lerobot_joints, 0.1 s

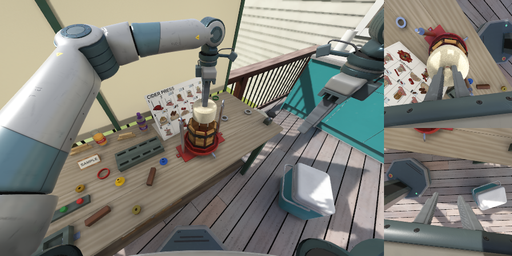R joints 121 72 -94 127 114 -104 -152, 418 -381 375, 0 0 -100, 50 -87 0, 49. L joints 105 4 -93 76 -75 92 -17, 627 -71 324, 0 0 -100, -100 -2 0, 21. Torso joints 739. Base. Head -1 46. Camera 138 -5 665, 69 -1 -72, -2 -100 0
{"right_j1.pos": 121.2, "right_j2.pos": 71.6, "right_j3.pos": -93.7, "right_j4.pos": 126.5, "right_j5.pos": 113.6, "right_j6.pos": -104.4, "right_j7.pos": -152.2, "right_grip.pos": 38, "left_j1.pos": 105.2, "left_j2.pos": 4.4, "left_j3.pos": -92.9, "left_j4.pos": 76.2, "left_j5.pos": -75.1, "left_j6.pos": 92.0, "left_j7.pos": -17.4, "left_grip.pos": 16, "t1.pos": 739.2, "forward.pos": 0.0, "left.pos": 0.0, "turn_left.pos": 0.0, "pan.pos": -1.1, "tilt.pos": 46.0}

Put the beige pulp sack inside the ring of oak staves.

{"right_j1.pos": 121.2, "right_j2.pos": 71.8, "right_j3.pos": -93.6, "right_j4.pos": 126.6, "right_j5.pos": 113.6, "right_j6.pos": -104.4, "right_j7.pos": -152.3, "right_grip.pos": 38, "left_j1.pos": 103.3, "left_j2.pos": 4.7, "left_j3.pos": -93.9, "left_j4.pos": 77.7, "left_j5.pos": -76.6, "left_j6.pos": 90.2, "left_j7.pos": -16.7, "left_grip.pos": 0, "t1.pos": 739.6, "forward.pos": 0.1, "left.pos": -0.1, "turn_left.pos": 0.0, "pan.pos": -1.1, "tilt.pos": 46.0}
